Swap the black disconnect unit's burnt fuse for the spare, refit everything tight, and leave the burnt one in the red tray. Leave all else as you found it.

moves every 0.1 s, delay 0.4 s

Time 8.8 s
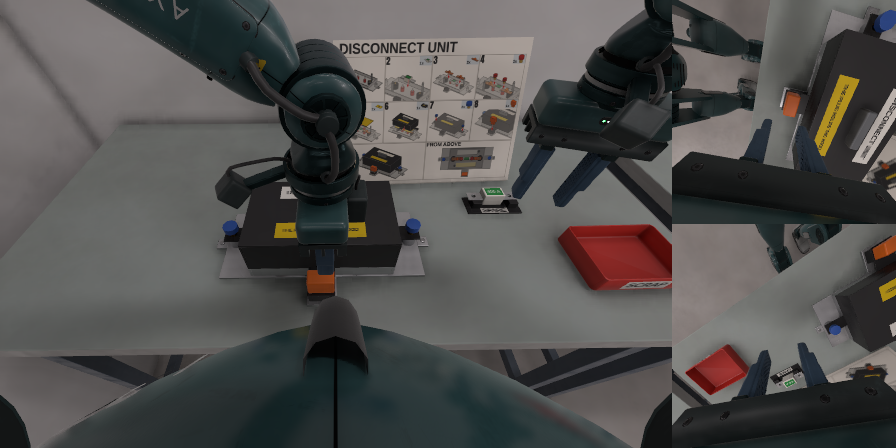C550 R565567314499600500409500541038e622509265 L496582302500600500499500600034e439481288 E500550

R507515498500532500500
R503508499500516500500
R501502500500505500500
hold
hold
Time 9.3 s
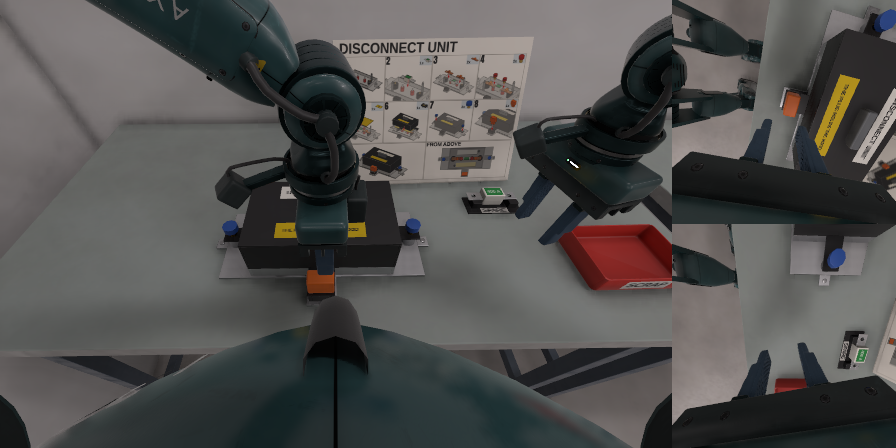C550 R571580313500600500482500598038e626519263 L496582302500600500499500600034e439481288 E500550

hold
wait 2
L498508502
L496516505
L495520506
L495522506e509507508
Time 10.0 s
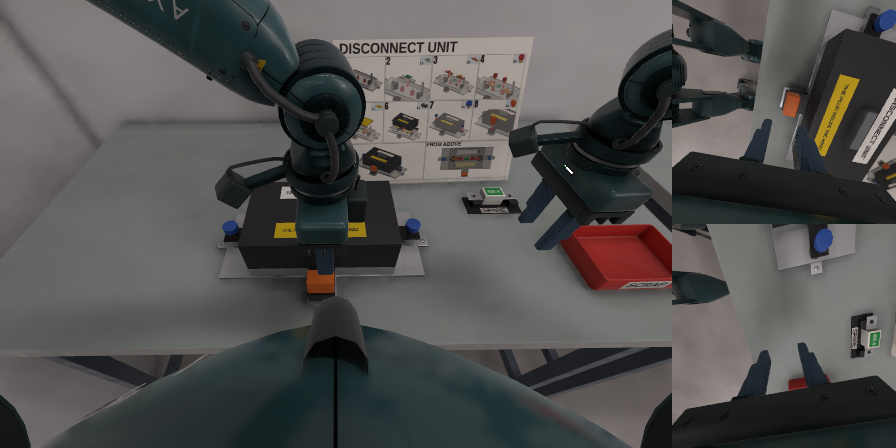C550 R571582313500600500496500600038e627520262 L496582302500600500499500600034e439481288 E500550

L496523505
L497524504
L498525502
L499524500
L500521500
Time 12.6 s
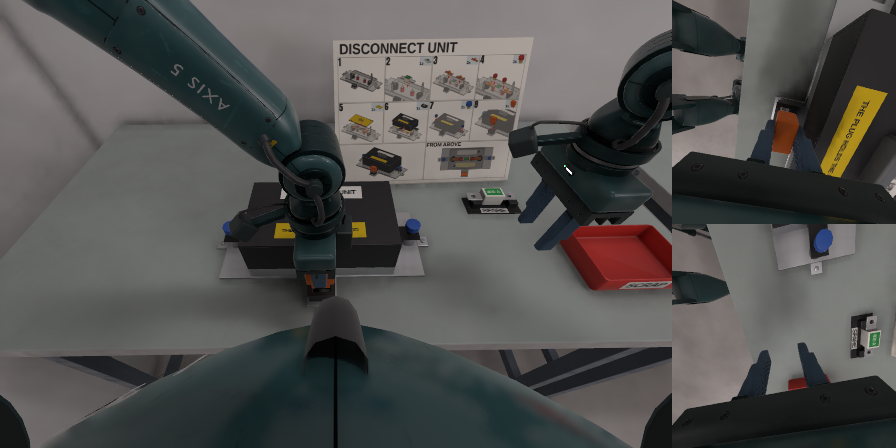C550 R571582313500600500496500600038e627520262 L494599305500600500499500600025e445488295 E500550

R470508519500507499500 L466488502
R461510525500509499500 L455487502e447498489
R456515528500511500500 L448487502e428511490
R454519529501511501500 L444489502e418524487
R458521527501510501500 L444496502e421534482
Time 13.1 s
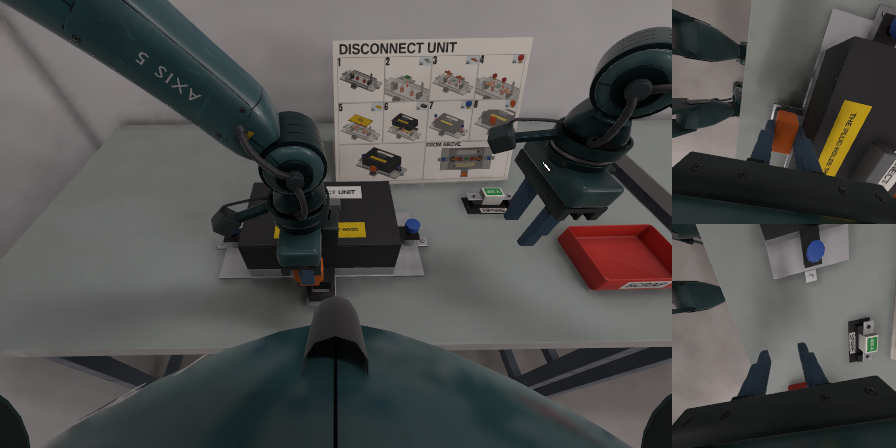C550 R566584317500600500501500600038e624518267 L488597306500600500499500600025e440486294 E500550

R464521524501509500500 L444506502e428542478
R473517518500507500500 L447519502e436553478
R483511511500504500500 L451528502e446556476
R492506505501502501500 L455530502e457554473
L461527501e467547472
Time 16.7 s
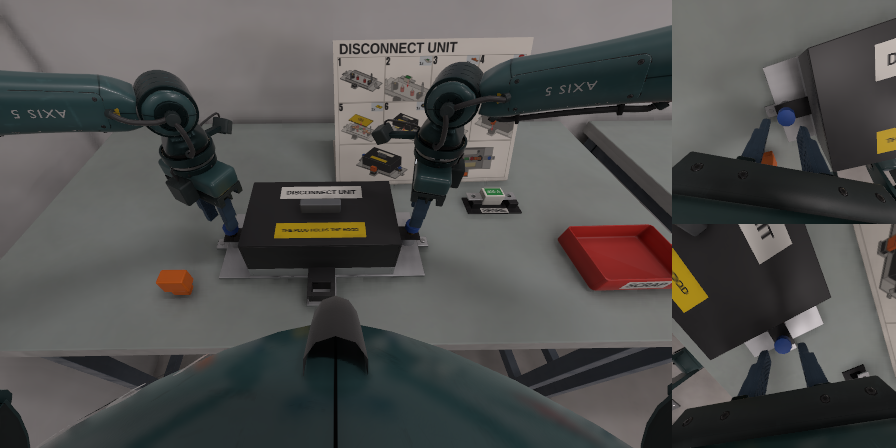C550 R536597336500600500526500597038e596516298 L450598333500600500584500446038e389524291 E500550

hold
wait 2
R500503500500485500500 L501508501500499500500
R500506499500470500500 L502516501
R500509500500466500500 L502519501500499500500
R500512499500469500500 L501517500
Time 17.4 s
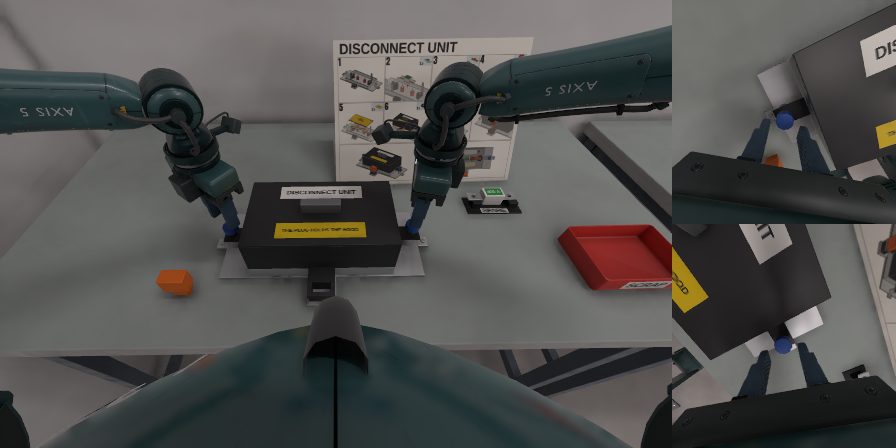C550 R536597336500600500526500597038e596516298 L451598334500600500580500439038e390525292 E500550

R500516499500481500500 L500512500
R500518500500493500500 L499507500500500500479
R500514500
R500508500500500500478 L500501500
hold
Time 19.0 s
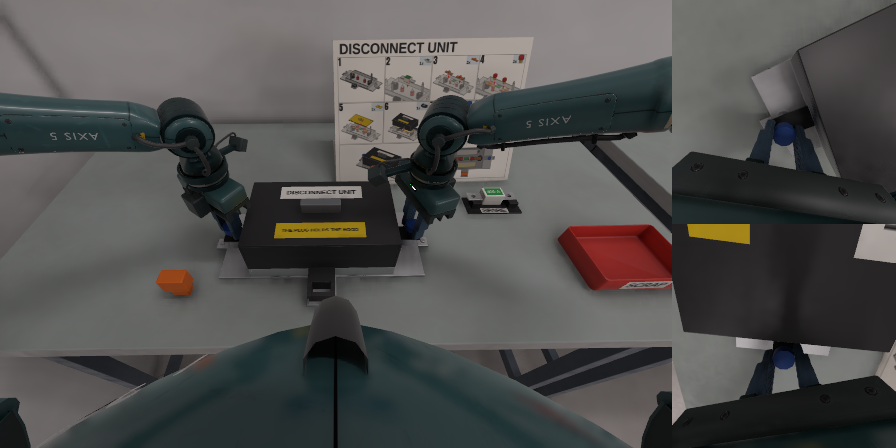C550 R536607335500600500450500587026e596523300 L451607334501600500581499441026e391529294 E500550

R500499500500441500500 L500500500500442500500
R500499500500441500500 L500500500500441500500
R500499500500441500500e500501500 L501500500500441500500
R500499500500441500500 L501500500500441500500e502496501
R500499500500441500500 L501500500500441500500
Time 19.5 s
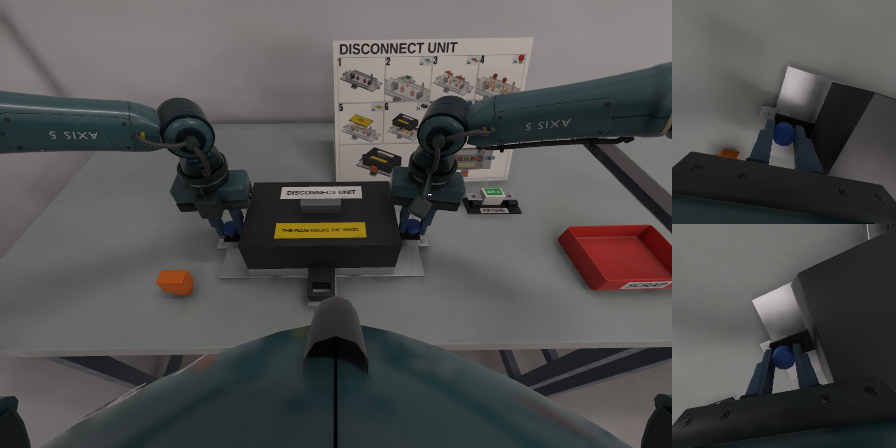C550 R536608335500600500400500506026e597525300 L451608334501600500599500517026e392527294 E500550

R500499500500442500500 L501500500500442500500
R500499500500442500500 L501500500500442500500e502497501
R500499500500442500500 L501500500500442500500
R500499500500441500500e500501500 L501500501500441500500
R500499500500441500500 L501500501500441500500
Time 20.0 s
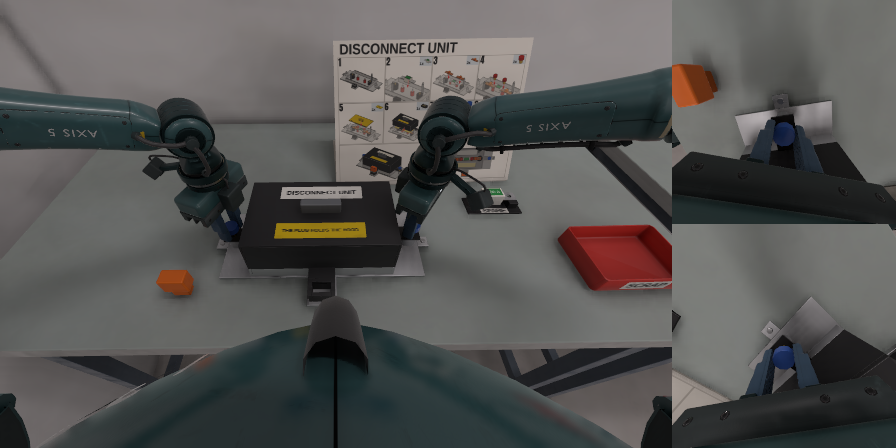C550 R536608335500600501451500413026e598527300 L451608334500600500528500596026e392526295 E500550

R500499500500441500500 L501500501500441500500e501495500
R500499500500441499500 L501500501500441500500
R500499500500441499500e500500500 L501500501500441500500
R500499501500441500500 L501500501501441500500
R500499501500441499500 L501500501501441500500e503494501
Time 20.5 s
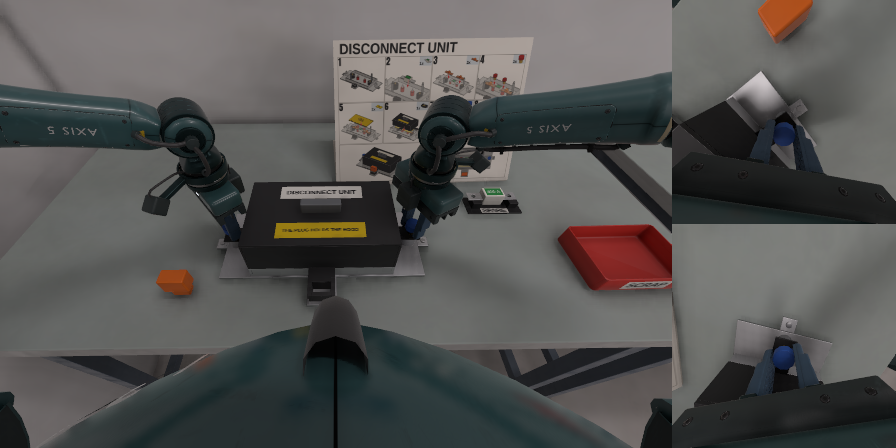C550 R536607335500600501556501417026e599528300 L451607334500600500427500568026e392525295 E500550

R500499501500444499500 L500500501500441500500
R500499501500459499500 L500500501500442500500
R500499501500475499500 L500500501500444500500
R500499500500489499500 L500500501500459500500e503495501
L500500501500475500500
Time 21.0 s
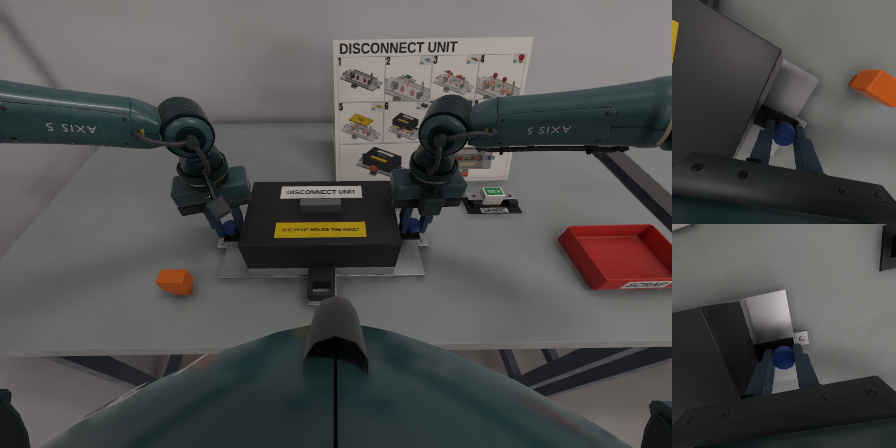C550 R536607335500600500597500524026e599530300 L451607334500600500411500454026e394522295 E500550

L500500501500488500500
hold
hold
hold
hold
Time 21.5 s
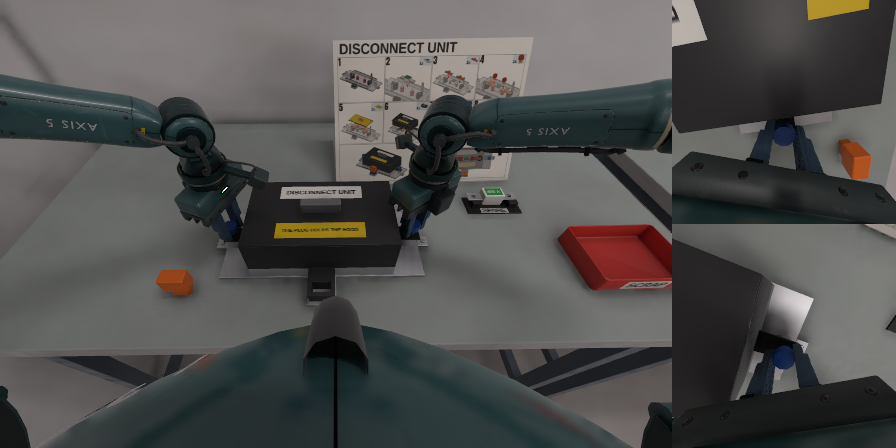C550 R536607335500600500584500554026e599530300 L451607334500600500467500405026e394521295 E500550

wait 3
R500498500500500500510 L500500501500501500510
hold
hold
L500500499500500500500
R500501500500513500500e497495501 L500500500500513500500
R500501500500536500500 L500500500500537500500
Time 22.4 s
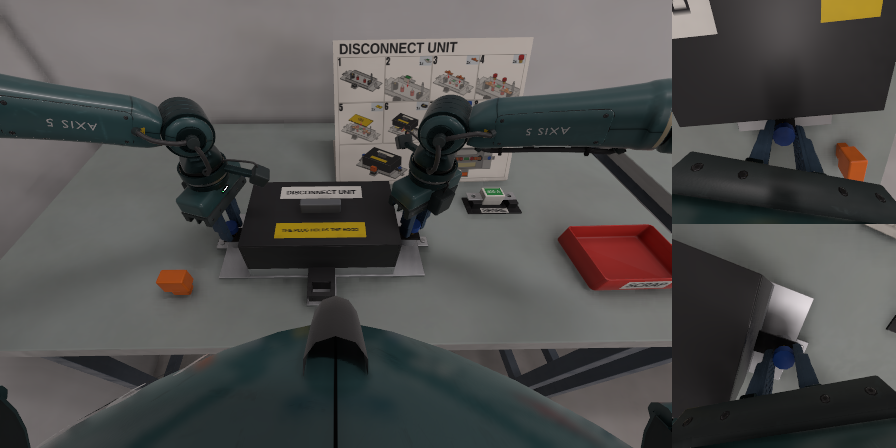C550 R536607335500600500584500554026e599530300 L451607334500600500469500405030e394521295 E500550

R500500500500553500500 L500500500500553500500
R500500500500559500500 L500500500500559500500
R500500500500559500500 L500500500500559500500e499502500
R500500500500559500500 L500500500500559500500
R500500500500558500500 L500500500500558500500
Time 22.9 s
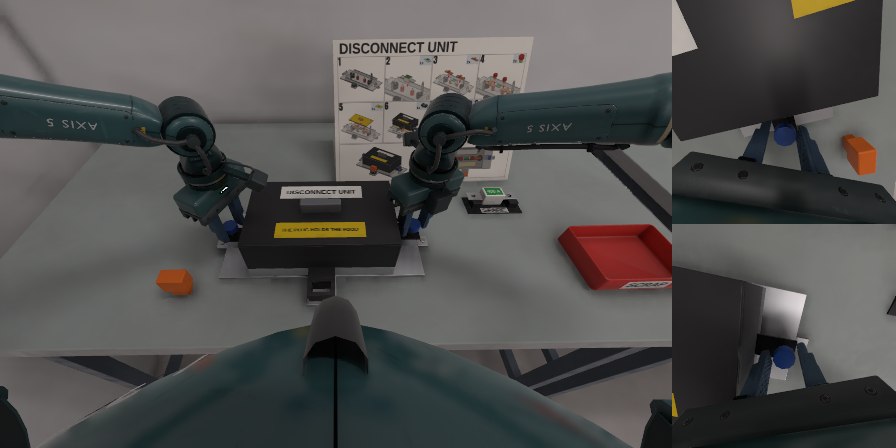C550 R536607335500600500595500532036e599529300 L451607334500600500446500416036e394521295 E500550

R500501500500558500500e498496500 L499501500500558500500e498502499
R500500500500559500500 L500500500500559500500
R500500500500559500500 L500499500500559500500
R500500500500559500500 L500500500500559500500
R500500500500558500500e499496500 L500501500500558500500e499501500
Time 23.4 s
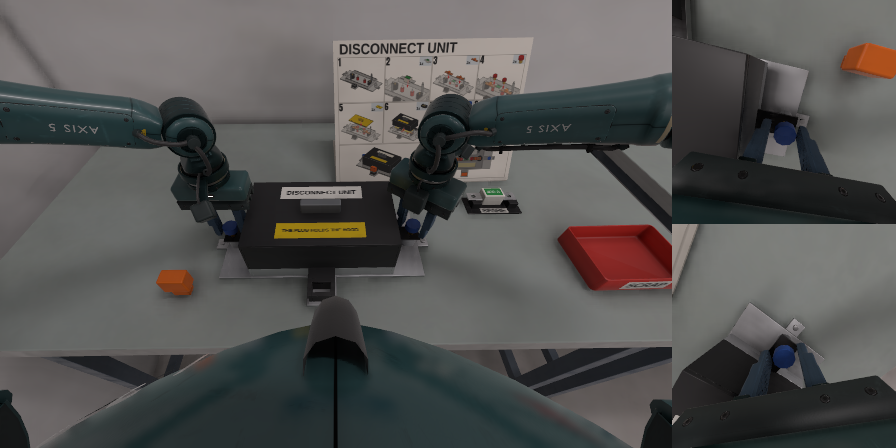C550 R536607335500600500571500429036e599529300 L451607334500600500401500511036e393524295 E500550

R500500500500558500500 L500500500500558500500
R500500500501558500500 L500500500500558500500
R500500500500559500500 L500500499500559500500
R500500500500559500500e498495500 L500500500500559500500e500500500
R501500500500559500500 L500500500500558500500
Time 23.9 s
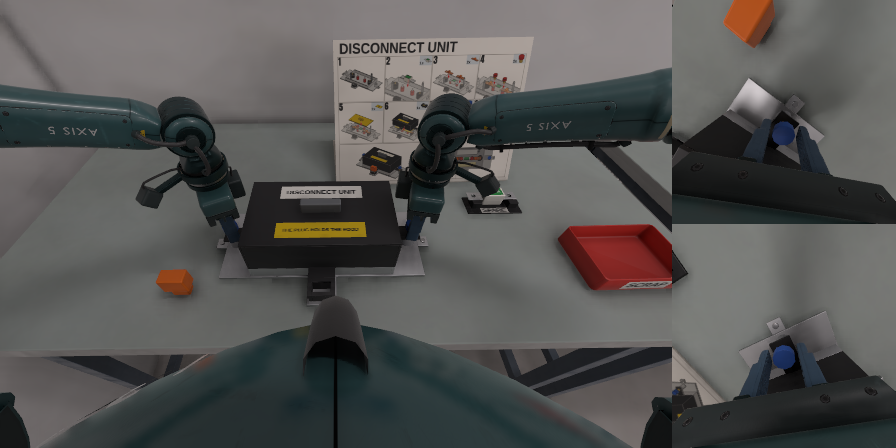C550 R536607335500600500467500405036e598527300 L451607334500600500467500594036e392525295 E500550

R500500500500559500500 L500500500500559500500
R500500500500558500500 L500500500500558501500
R500500500500559500500e497494500 L500500500500559501500e501500501
R500500500500559500500 L500500500499559500500
R500499500500558500500 L500500500499559500500
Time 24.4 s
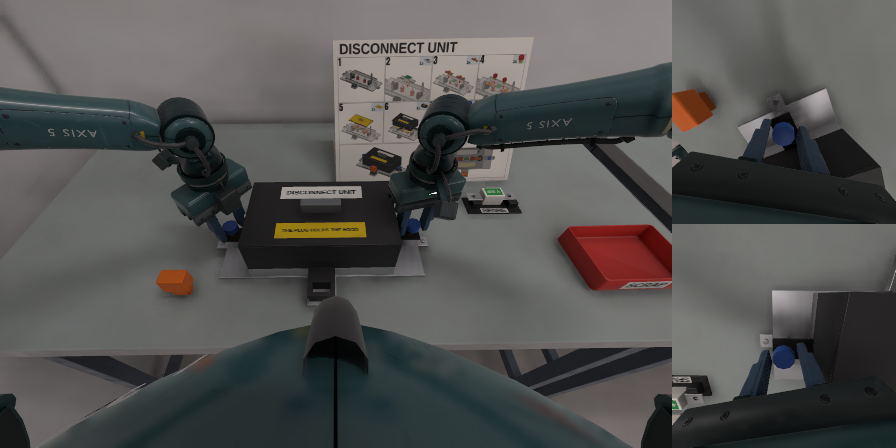C550 R536607335500600500400500498036e597525300 L451607334501600500577499564036e392527294 E500550

R500500500500549500500 L500500500500549500500
R500500500500533500500 L500500500500532500500e500499500
R500500500500517500480 L500500500500517500480
R500500500500506500500 L500500500500507500500
L500500500
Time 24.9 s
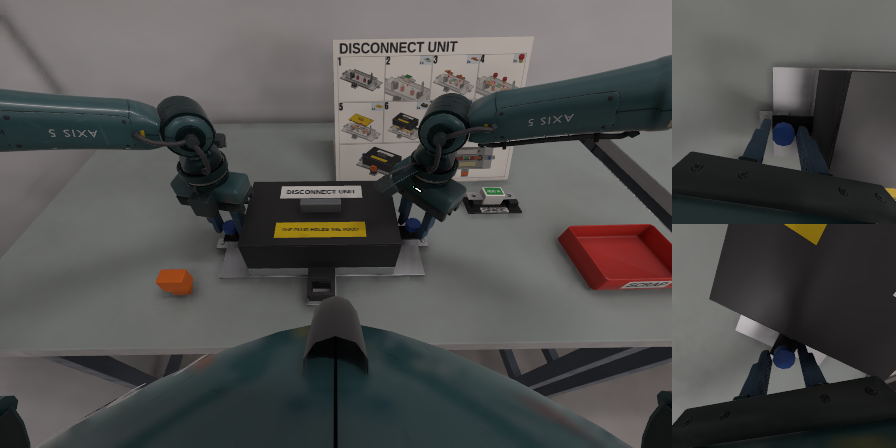C550 R536607335500600501452499588036e597523300 L451607334500600500592500461036e391528294 E500550

hold
R500500500500487500500 L500500500500486500500
R500500500500463500500 L500500500500463500500
R500500500500447500500e500501500 L500500500500447500500e500497500
R500500500500442500500 L500500500500442500500
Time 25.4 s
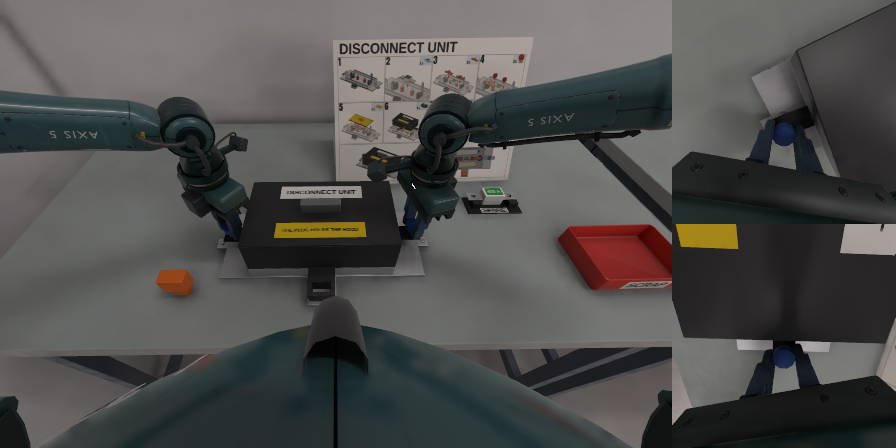C550 R536607335500600501474499597026e596522300 L451607334500600500580500440026e391528294 E500550

R500500500500441500500 L500500500500441500500
R500500500500441500500 L500500500500441500500e501496500
R500500500500441499500 L501500500500441500500
R500500500500441499500e501502500 L501500500500441500500
R500500500500441500500 L501500500500441500500
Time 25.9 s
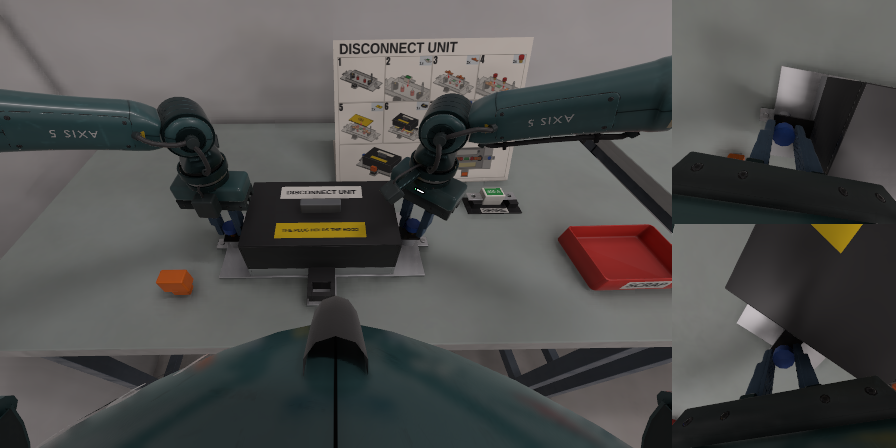C550 R536607335500600500418499557026e597523300 L451607334500600500600500506026e392527295 E500550

R500500500500441500500 L501500500500441500500
R500500500500441500500e500501500 L501500500500441500500e500498500
R500500500500441500500 L501500500500441500500
R500500500500441500500 L501500500500442500500e501495500
R500500500500442500500 L501500501500442500500
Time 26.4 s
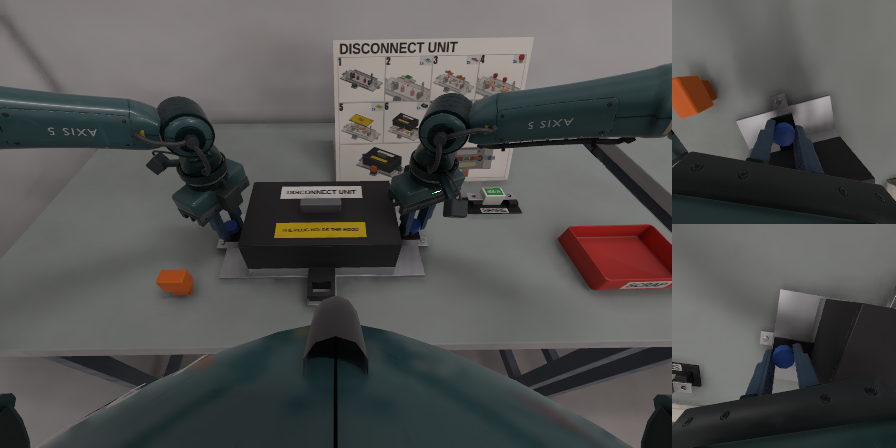C550 R536607335500600500412500452026e598526300 L451607334500600500539500592026e392526295 E500550

R500500500500441500500 L501500501500441500500
R500500500500441500500e500500500 L501500501500442500500
R500500500500441500500 L501500501500441500500
R500500500500441500500 L501500501500441500500e503494501
R500500500500441500500 L501500501500441500500
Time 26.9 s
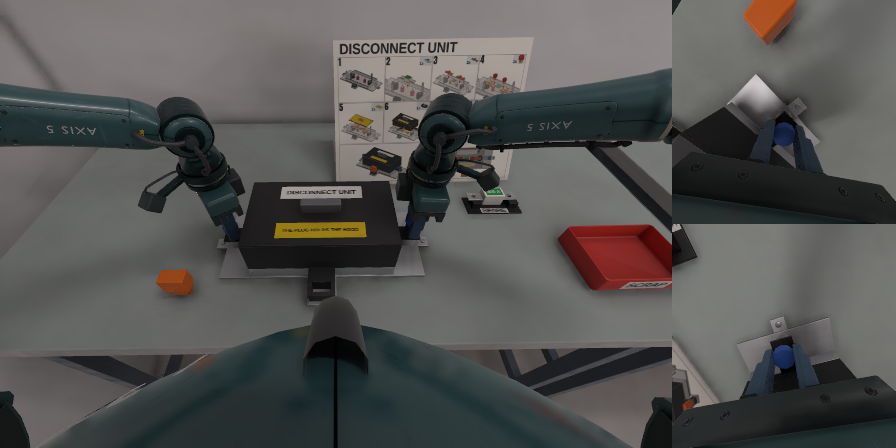C550 R536607335500600500515500401026e599528300 L451607334500600500427501568026e393525295 E500550

R500500500500442500500 L500500501500441500500
R500500500500441500500e500500500 L500500501500441500500
R500500501500441500500 L500500501500442500500
R500500501500451500500 L500500501500451500500e503495501
R500500500500467500500 L500500501500467500500
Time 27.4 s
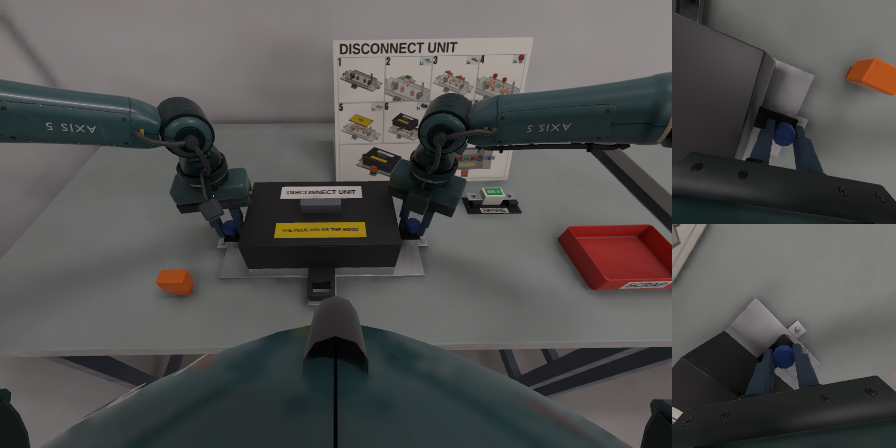C550 R536607335500600500591500460026e599529300 L451607334501600500403500475026e393523295 E500550

R500500500500482500500 L500500501500482500500
L500500501500493500500
R500500500500499500500
hold
hold
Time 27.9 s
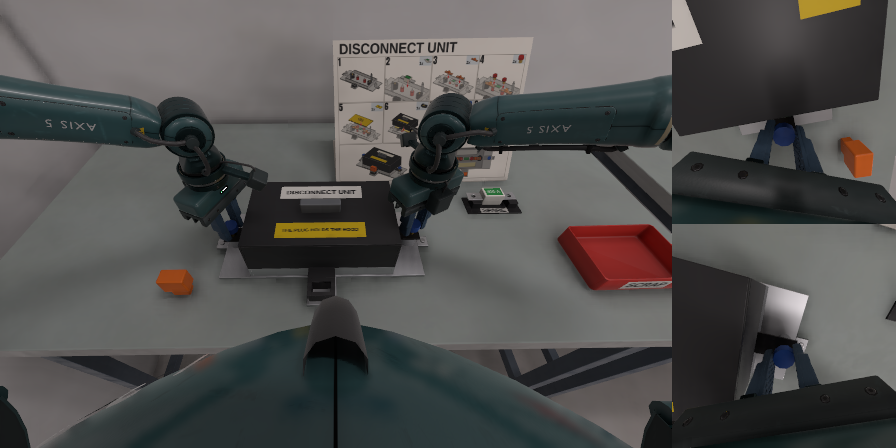C550 R536607335500600500587500550026e599530300 L451607334501600500463500407026e394521295 E500550

hold
hold
R500501500
hold
hold
R500501500500500500510 L500500501500501500510
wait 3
R500500500500513500500 L500500499500513500500
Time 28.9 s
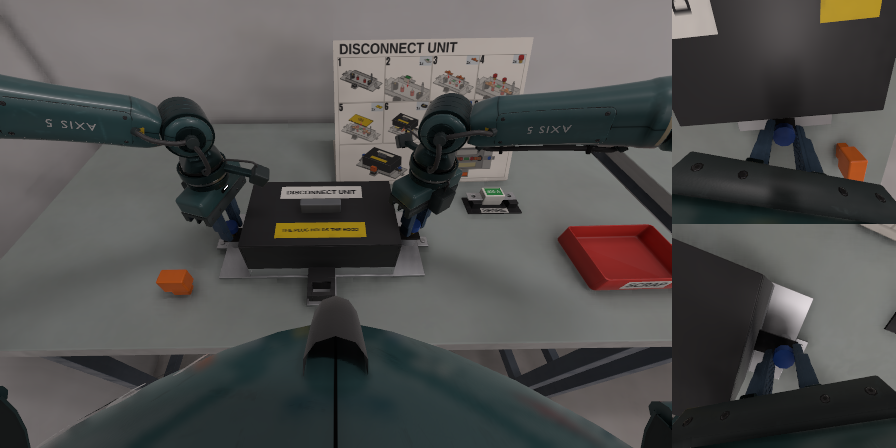C550 R536607335500600500584500555027e599530300 L451607334501600500469500405026e394521295 E500550

R500500501500537500500 L500500500500537500500
R500500501500553500500e499495500 L500500500500553500500
R500500500500558500500 L500500500500558501500
R500500500500558500500 L500500499500558500500e500500500
R500500500500558500500 L500500500500558500500
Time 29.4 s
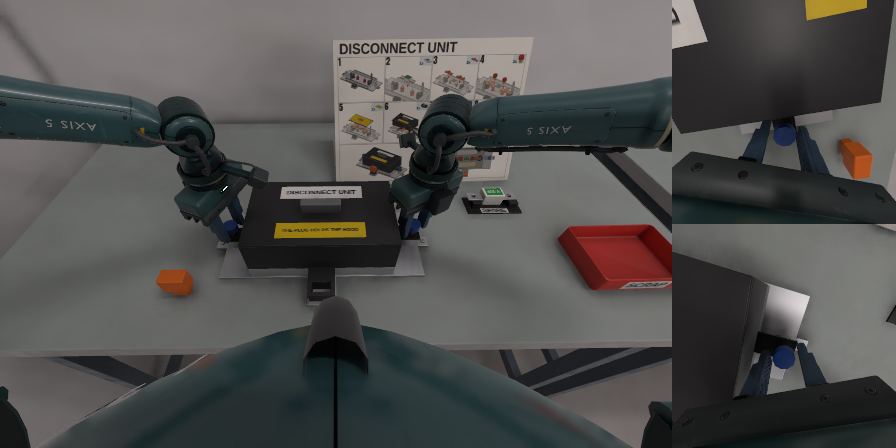C550 R536607335500600500591500541036e599530300 L451607334501600500454500411036e394521295 E500550

R500499500501559500500 L500500500500559500500
R500500500501558500500 L499500500500558500500
R500500500500559500500e499496500 L499500500500559500500
R500500500500559500500 L500500500500559500500
R500500500500559500500 L500500500500559500500e500501500
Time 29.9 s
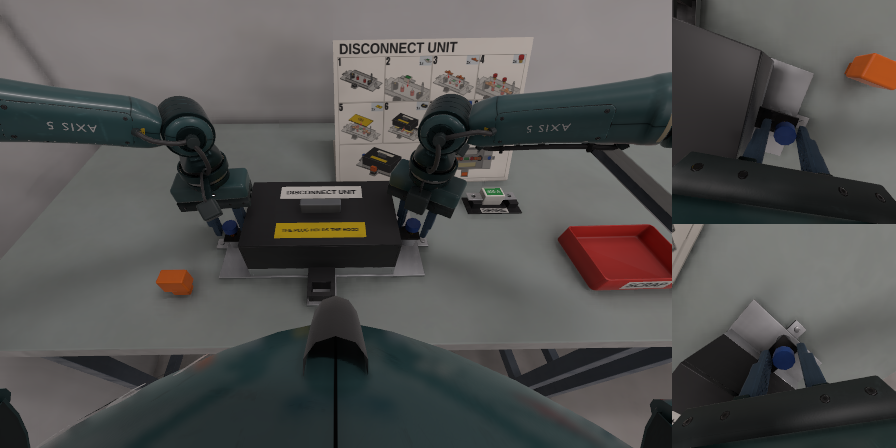C550 R536607335500600500578500437036e599529300 L451607334500600500400500501036e393523295 E500550

R500500500500559500500 L500500500500559500500
R500500500500559500500e499495500 L501500500500559500500
R500500500501558500500 L500500500500558500500
R500500500501558500500 L500500500500558500500
R500500500500559500500 L500501500500559500500e500501500
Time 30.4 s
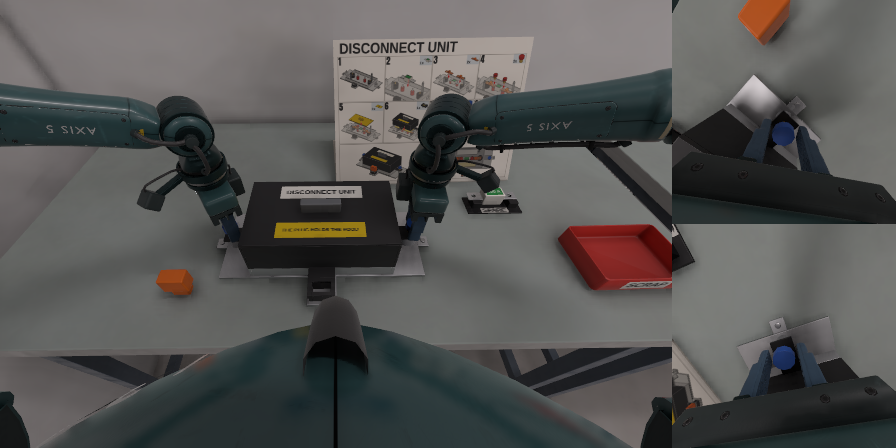C550 R536607335500600500478500402036e598527300 L451607334500600500456500590036e392525295 E500550

R500500500500558500500 L500500500500558500500
R500500500500559500500e498494500 L500499500500559500500
R500500500500559500500 L500500500500559500500
R500500500500558500500 L500500500500558501500
R500500500500558500500 L500501500500558501500e501500501
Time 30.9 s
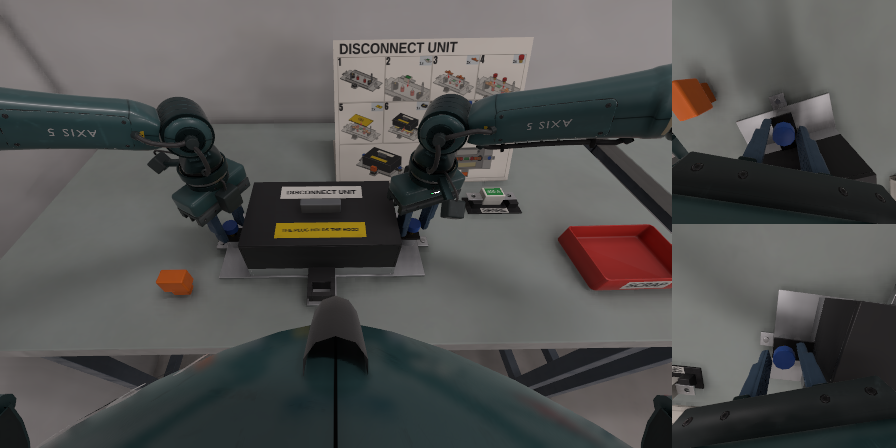C550 R536607335500600500403500476036e598526300 L451607334500600500561500579036e392526294 E500550

R500500500500559500500 L500500500500559500500
R500500500501549500500 L500500500500549500500
R500500500500534500500 L500500500500533500500
R500500500500517500481 L500500500500517500481
R500500500500506500500 L500500500500507500500
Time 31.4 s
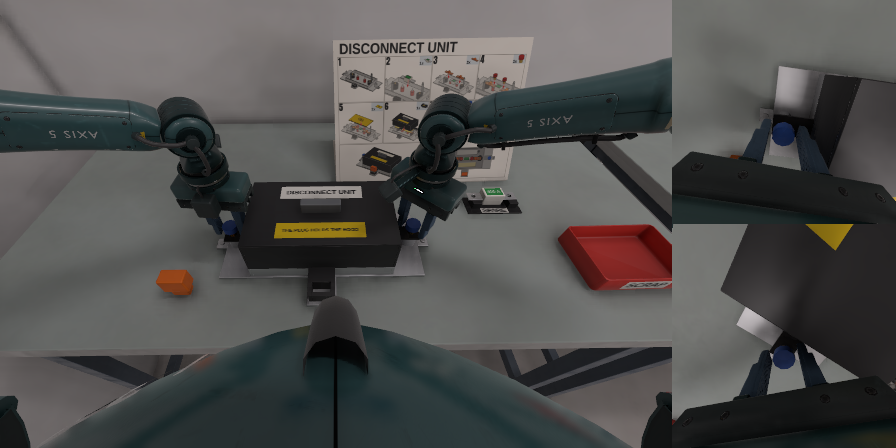C550 R536607335500600500444500583036e597524300 L451607334500600500595500470036e391528294 E500550

hold
R500500500500500500500 L500500500
hold
hold
R500500500500487500500e499497500 L500500500500486500500
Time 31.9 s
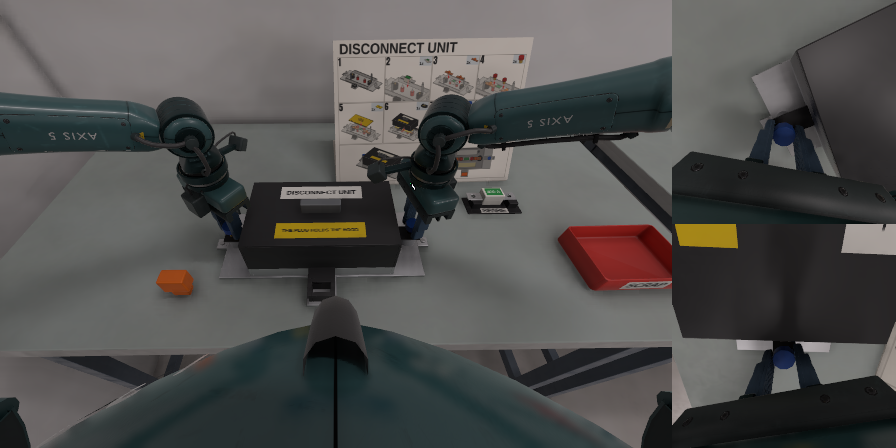C550 R536607335500600500474500597026e597523300 L451607334500600500580500440026e391528294 E500550

R500499500500463500500 L500500500500463500500e502496501
R500499500500447500500 L500500500500447500500
R500499500500442500500 L500500500500442500500
R500499500500442500500 L500500500500442500500e502497501
R500499500500441500500 L500500500500441500500
R500499500500441500500e500501500 L501500500500442500500
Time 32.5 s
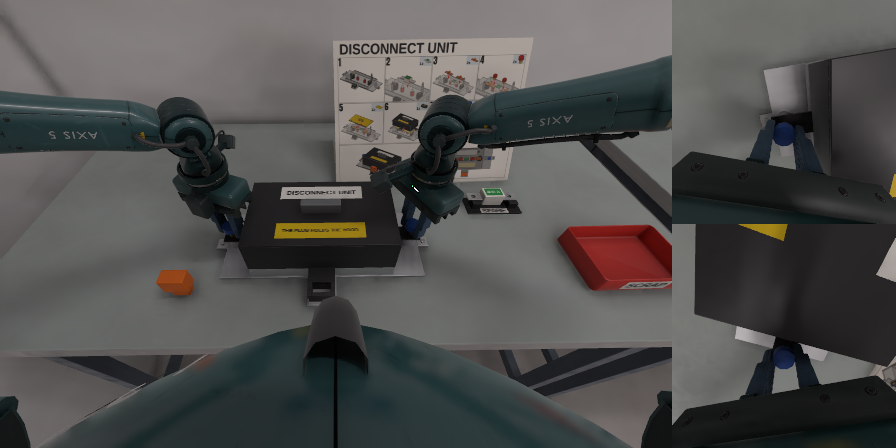C550 R536607335500600501441500581026e596523300 L451607334500600500596500473026e391528294 E500550

R500499500500441500500 L501500500500441500500
R500499500500442500500 L501500500500442499500e501497500
R500499500500442499500 L501500500500442499500
R500499500500442499500 L501500500501442500500
R500499500500441500500e500501500 L501500500501441500500e501497501
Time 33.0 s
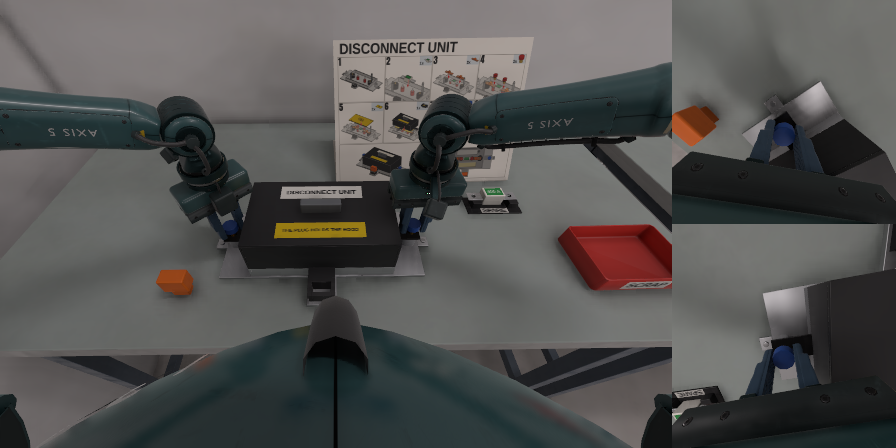C550 R536607335500600500404500472026e598525300 L451607334500600500558500581026e392527295 E500550

R500499500500440500500 L501500501501440500500
R500499500500442500500 L501500501501442500500
R500499500500442500500 L501500501501441500500e501497500
R500499500500442500500e500501500 L501500501501442500500
R500499500500441500500 L501500501501442500500
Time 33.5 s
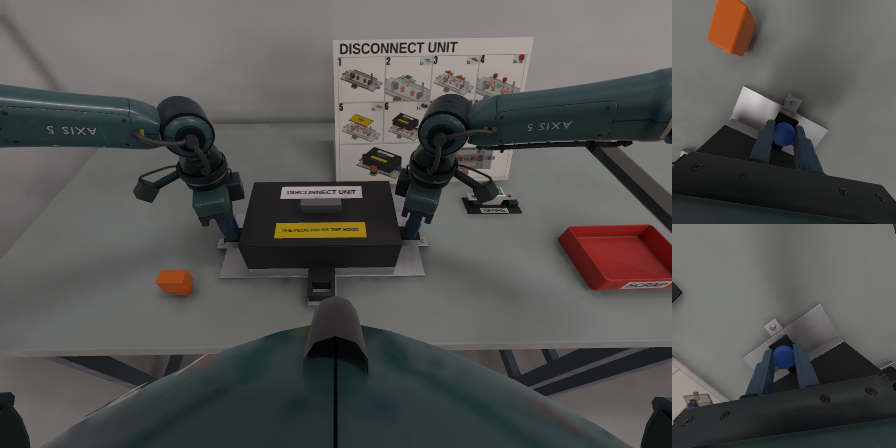C550 R536607335500600500482500402026e598527300 L451607334500600499453501588026e392525295 E500550

R500499500500441500500 L501500501501441500500e503495501
R500499500500440500500 L501500501501441500500
R500499501500440500500e500499500 L500500501501441500500
R500499501500441500500 L500500501500441500500
R500499501500442500500 L500500501500441500500
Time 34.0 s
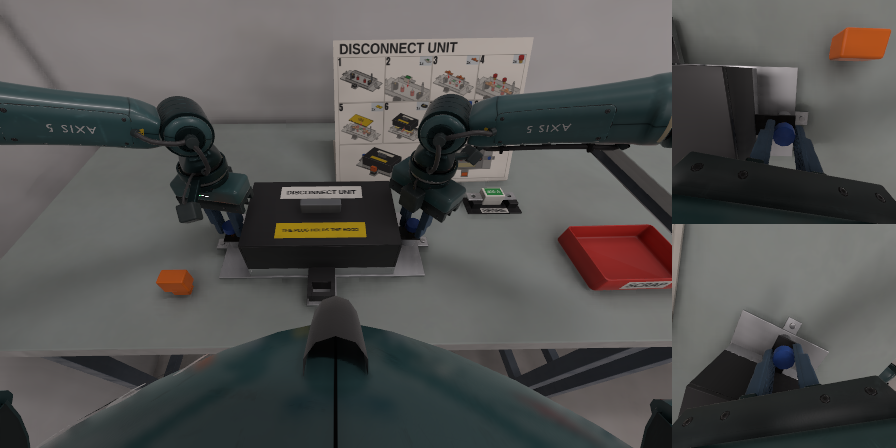C550 R536607335500600500580500440026e599529300 L451607334500600499400500497026e393523295 E500550

R500499501500451500500 L500500501500450500500e503495501
R500499501500467500500 L500500501500467500500
R500499500500482500500 L500500501500482500500
hold
hold
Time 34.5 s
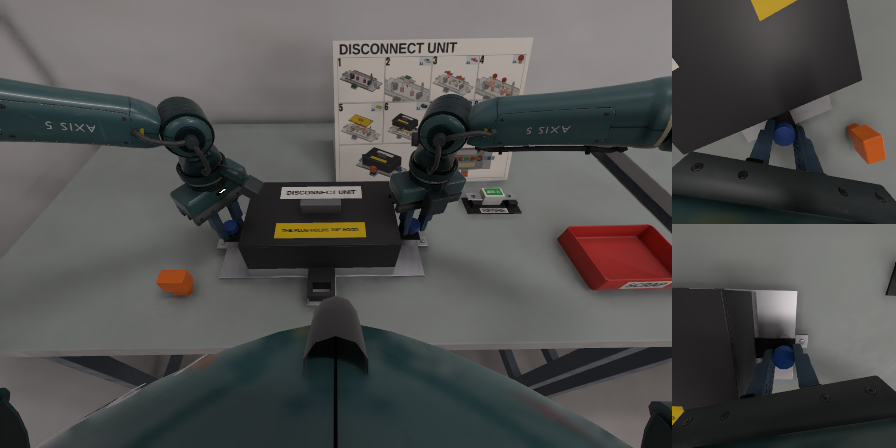C550 R536607335500600500592500540026e599530300 L451607334501600500454500411026e394522295 E500550

R500499501500500500500
hold
hold
R500499501500500500510 L500500501500500500510
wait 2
R500501499
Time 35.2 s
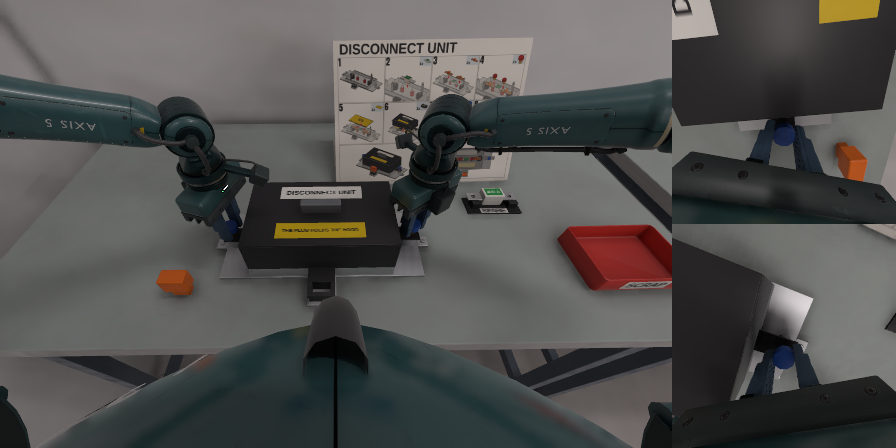C550 R536607335500600500584500555026e599530300 L451607334501600500469500405026e394521295 E500550

R500501499500513500500 L500500499500514500500
R500501499500537500500e499496500 L500500499500537500500
R500500500500553500500 L500500500500553500500
R500500500500558500500 L500500500500558500500
R500500500500559500500 L500500500500559500500e498502499
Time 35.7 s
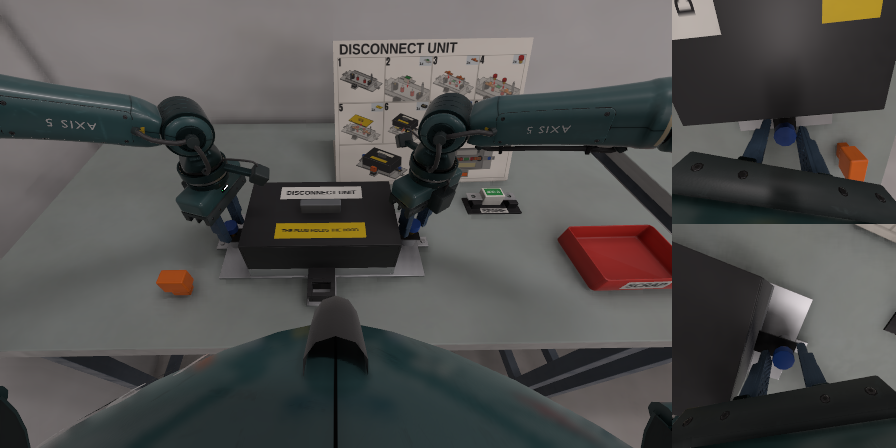C550 R536607336500600500584500555036e599530300 L451607334501600500469500405036e394521295 E500550

R500500500500558500500 L499500500500558500500
R500500500500559500500e497495501 L500500500500559500500
R500500500500558500500 L500500500500558500500
R500499500501559500500 L500500500501559500500e500501500
R500500500500559500500 L500500500500559500500
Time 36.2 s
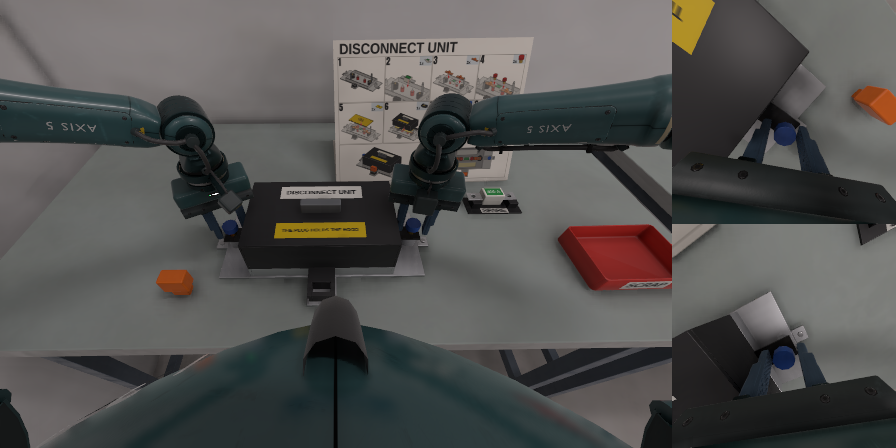C550 R536607335500600500594500467036e599529300 L451607334501600500405500467036e393523295 E500550

R500500500500559500500 L500500500500559500500
R500500500500558500500 L500501500500558500500
R500500500500558500500e499495500 L500500500500558500500e500501500
R500500500501558500500 L500500500500558500500
R500500500501559500500 L500500500500559500500
